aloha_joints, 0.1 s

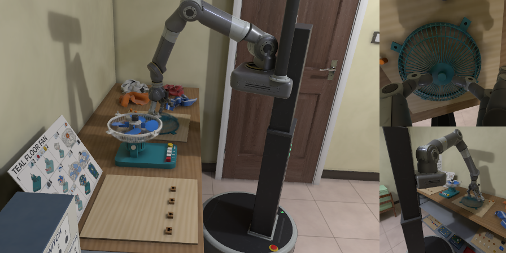R joints -32 61 -27 102 35 34 57, 578 70 72, 0 -7 -100, 2 -100 7, 41, tips 0 -33 158, 30 125 157, 0 31 160, -30 125 157. Torso joints 910. Base. Camera -201 1603 805, 32 -85 -42, -92 -38 6
[-0.554, 1.058, -0.473, 1.783, 0.619, 0.586, 0.995, 0.27, 0.000, -0.033, 0.158, 0.030, 0.125, 0.157, 0.000, 0.031, 0.160, -0.030, 0.125, 0.157, 0.910, 0.000, 0.000, 0.000]

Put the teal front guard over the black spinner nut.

[-0.544, 1.080, -0.458, 1.773, 0.636, 0.564, 0.993, 0.20, 0.000, -0.027, 0.158, 0.030, 0.125, 0.157, 0.000, 0.026, 0.160, -0.030, 0.124, 0.158, 0.910, 0.000, 0.000, 0.000]
